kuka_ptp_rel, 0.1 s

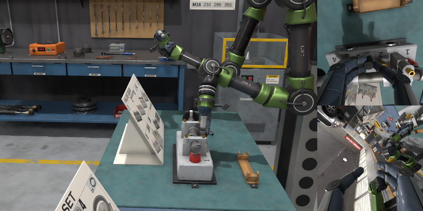R joints 9 10 103 118 -72 154, 506 -64 432, -21 98 4, -62 -10 -78, 28, tips 0 -23 145, 12 22 146, -12 22 147. L joints -5 -16 128 -39 -103 -109, 360 259 129, 0 -2 -100, 21 98 -2, 12, tips 0 14 144, 12 -16 146, -12 -14 146. Torso joints 669. Base. Camera 491 1310 585, 4 -95 -32, -100 -4 1

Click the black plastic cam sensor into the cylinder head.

R: GRIP(27.8)
L: PTP_REL {A1 0.00, A2 0.02, A3 -0.14, A4 0.01, A5 0.09, A6 0.07}
L: GRIP(0.0)
